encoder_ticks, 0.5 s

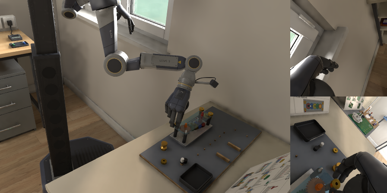R joints 57 22 -29 72 -25 -105 108, 307 -523 91, 0 -1 -100, -80 -60 1, 18, tips 17 31 124, 23 64 125, 5 63 124, -9 40 59, -22 39 54. L joints -91 -39 77 137 34 -93 20, 314 178 253, -16 6 -98, -93 34 17, 96, tips 15 12 123, 21 -106 124, 4 -106 125, -13 -107 122, -28 -104 102. Torso joints 733. Base. Camera -163 -1141 671, 39 76 -53, 91 -41 8
2692,2302,1724,2865,1765,853,3275,18,17,31,124,23,64,125,5,63,124,-9,40,59,-22,39,54,1008,1604,2922,3605,2435,995,2273,96,15,12,123,21,-106,124,4,-106,125,-13,-107,122,-28,-104,102,733,0,0,2048

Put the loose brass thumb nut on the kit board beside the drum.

2701,2293,1718,2880,1760,865,3249,0,16,45,120,23,59,123,6,60,123,-10,40,62,-21,40,56,1008,1604,2922,3605,2435,994,2273,96,15,12,123,21,-106,124,4,-106,125,-13,-107,122,-28,-104,102,733,0,0,2048
